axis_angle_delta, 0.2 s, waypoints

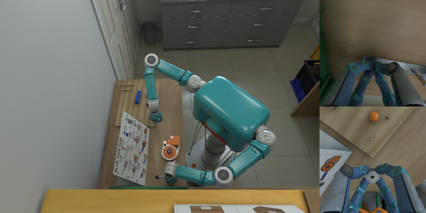R 331 -348 94, -1 0 -100, -64 77 1, 19, tips 0 -16 123, 15 0 123, 0 16 123, -17 0 123. L 523 21 25, 0 0 -100, 20 -98 0, 1, tips 0 8 123, 8 0 123, 0 -6 123, -6 0 123. Camera 773 310 1476, -33 -44 -83, -75 66 -5

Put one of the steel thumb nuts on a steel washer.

right position: 1.5 3.8 0.6; rotation: 0.03 -0.01 1.00 21.5; gripper: 0.4; thumb: 0.0 1.3 -0.7; index: -1.8 0.0 -1.0; middle: 0.0 -1.9 -1.0; ring: 1.9 0.0 -1.0
left position: 0.0 0.0 0.0; gripper: 0.0; thumb: 0.0 -1.1 -0.6; index: -1.5 -0.5 -0.9; middle: -0.3 1.2 -0.7; ring: 1.1 -0.3 -0.7
